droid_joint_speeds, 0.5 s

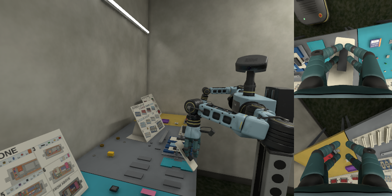R joints 66 119 -64 127 96 -79 -54, 313 -480 162, 16 -8 -98, 43 90 0, 12, tips 19 -14 131, 19 14 131, -19 14 131, -19 -14 131. L joints 97 93 -86 121 95 -100 -72, 356 396 165, -2 1 -100, 19 98 0, 2, tips 19 11 129, 19 -8 127, -19 -18 130, -19 18 130. Torso joints 643. Base. Camera 347 1120 521, 30 -94 -15, -95 -31 2

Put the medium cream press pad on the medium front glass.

[0.00, 0.00, 0.00, 0.00, 0.00, 0.00, 0.00, 0.90, 0.000, 0.000, 0.000, 0.000, 0.000, 0.000, 0.000, 0.000, 0.000, 0.000, 0.000, 0.000, 0.04, -0.73, -0.10, -0.21, -0.01, -0.21, -0.51, 0.98, 0.000, 0.000, 0.000, 0.000, 0.000, 0.000, 0.000, 0.000, 0.000, 0.000, 0.000, 0.000, 0.000, 0.000, 0.000, 0.000]
